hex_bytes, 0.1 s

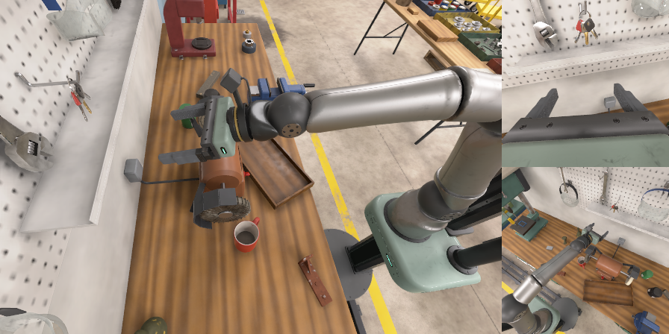R -127 343 297, -96 30 0, 0 0 100, 101. Camera 802, 6 83 56, 100 -7 0

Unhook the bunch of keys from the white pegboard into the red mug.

8C681A84382E8E87FF2F4
